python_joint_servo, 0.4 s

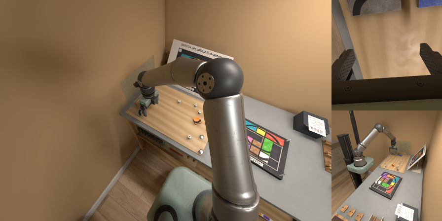R joints -41 43 28 91 -24 53 -11, 321 495 83, 0 -1 -100, 100 -2 0, 104. Torso joints 510. Base. Camera -6 188 690, 49 30 -82, 53 -85 0
arm.servo_j([-0.722, 0.743, 0.489, 1.584, -0.416, 0.923, -0.191])
arm.gripper.move(0.104)
torso.move(0.510)
base.move(0.000, 0.000, 0.000)

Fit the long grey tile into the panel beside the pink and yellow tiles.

arm.servo_j([-0.850, 0.888, 0.473, 1.334, -0.434, 1.019, -0.164])
